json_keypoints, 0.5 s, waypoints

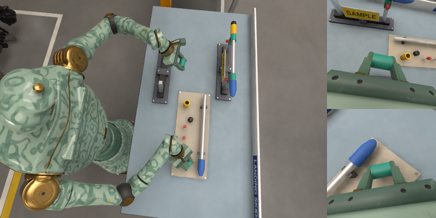R 581 -120 911, 49 -42 -77, -64 -77 1, 40. L 515 361 1073, 62 -9 -78, -15 -99 -1, 40. Base. Camera 454 -124 1933, -2 27 -96, 100 8 0
{"right": {"points": [522.5, -70.6, 1003.2, 600.3, -97.4, 910.9, 562.1, -143.4, 911.4]}, "left": {"points": [440.1, 370.9, 1166.8, 510.3, 331.1, 1073.1, 519.2, 390.2, 1073.7]}, "base": [0.0, 0.0, 0.000]}

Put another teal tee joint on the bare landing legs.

{"right": {"points": [522.3, -70.4, 1015.9, 597.0, -101.0, 923.6, 565.2, -139.2, 924.0]}, "left": {"points": [439.9, 370.6, 1167.0, 510.9, 335.9, 1073.3, 518.3, 384.9, 1073.9]}}
